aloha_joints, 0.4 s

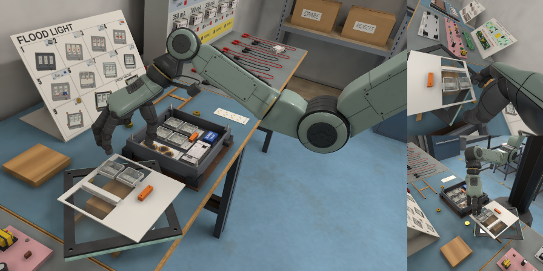R joints -13 29 81 27 -83 -44, 678 250 102, 1 2 -100, 50 87 2, 79, tips 20 8 149, 31 105 150, 8 109 150, -14 49 80. Torso joints 631. Base. Camera 219 690 576, 42 -71 -57, -81 -58 13
[-0.229, 0.513, 1.418, 0.477, -1.452, -0.759, 0.69, 0.020, 0.008, 0.149, 0.031, 0.105, 0.150, 0.008, 0.109, 0.150, -0.014, 0.049, 0.080, 0.631, 0.000, 0.000, 0.000]

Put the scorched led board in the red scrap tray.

[-0.280, 0.400, 1.612, 0.162, -1.374, -0.246, 0.41, 0.020, 0.025, 0.149, 0.031, 0.087, 0.150, 0.008, 0.091, 0.150, -0.013, 0.049, 0.080, 0.631, 0.000, 0.000, 0.000]
